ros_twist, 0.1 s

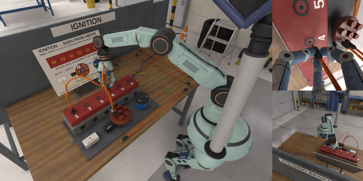R 547 223 1005, -32 28 -91, -58 70 42, 11, tips 0 -14 146, 12 7 147, -11 7 146. Base. Camera 4 670 1621, 43 -58 -69, -80 -60 1

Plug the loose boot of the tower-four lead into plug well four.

twist: {linear: {x: 0.007, y: -0.004, z: -0.041}, angular: {x: -0.28, y: 0.01, z: 0.00}}
gripper: {position: 0.000}
thumb: {thumb_x: 0.000, thumb_y: 0.000, thumb_z: 0.000}
index: {index_x: 0.000, index_y: 0.000, index_z: 0.000}
middle: {middle_x: 0.000, middle_y: 0.000, middle_z: 0.000}
cmd_vel: {linear: {x: 0.000, y: 0.000}, angular: {z: 0.00}}
